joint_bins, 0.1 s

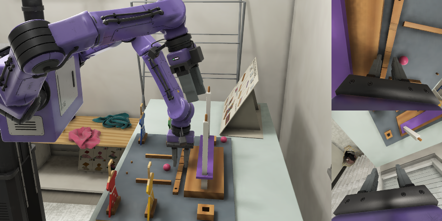R joints 145 41 54 96 80 100 -148, 545 -234 414, 32 -11 -94, 34 94 0, 50. L joints 121 -14 19 87 -6 -40 130, 501 48 46, 0 0 -100, -100 9 0, 30. Torso joints 734. Base. Camera 521 -1157 740, -5 93 -37, 100 5 -1

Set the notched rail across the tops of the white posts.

128 128 128 128 128 128 128 136 127 128 128 127 126 128 129 80 128 128 128 128
